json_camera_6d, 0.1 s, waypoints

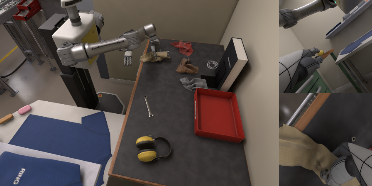R 140 -290 1332, 8 99 -12, 48 7 87, 0, tips 19 50 131, 25 61 135, 7 60 134, -11 60 132. L -110 -231 1435, 3 98 20, -2 -20 98, 39, tips 31 -105 101, 29 -155 105, 5 -166 110, -19 -157 105. Base. Camera 1820, -1 -62 -78
{"right": {"position": [0.140, -0.290, 1.332], "rotation": [-0.872, 0.131, 0.472, 0.483, 0.070, 0.873], "gripper": 0.000, "thumb": [0.019, 0.050, 0.131], "index": [0.025, 0.061, 0.135], "middle": [0.007, 0.060, 0.134], "ring": [-0.011, 0.060, 0.132]}, "left": {"position": [-0.110, -0.231, 1.435], "rotation": [-1.000, 0.028, -0.012, -0.017, -0.201, 0.980], "gripper": 0.039, "thumb": [0.031, -0.105, 0.101], "index": [0.029, -0.155, 0.105], "middle": [0.005, -0.166, 0.110], "ring": [-0.019, -0.157, 0.105]}, "base": [0.000, 0.000, 0.000]}

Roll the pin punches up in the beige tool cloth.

{"right": {"position": [0.140, -0.292, 1.331], "rotation": [-0.851, 0.160, 0.500, 0.515, 0.066, 0.855], "gripper": 0.001, "thumb": [0.019, 0.061, 0.126], "index": [0.023, 0.051, 0.131], "middle": [0.007, 0.057, 0.132], "ring": [-0.011, 0.055, 0.130]}, "left": {"position": [-0.109, -0.231, 1.435], "rotation": [-1.000, 0.028, -0.012, -0.017, -0.201, 0.979], "gripper": 0.039, "thumb": [0.031, -0.104, 0.101], "index": [0.029, -0.155, 0.104], "middle": [0.005, -0.166, 0.110], "ring": [-0.019, -0.157, 0.104]}, "base": [0.000, 0.000, 0.000]}
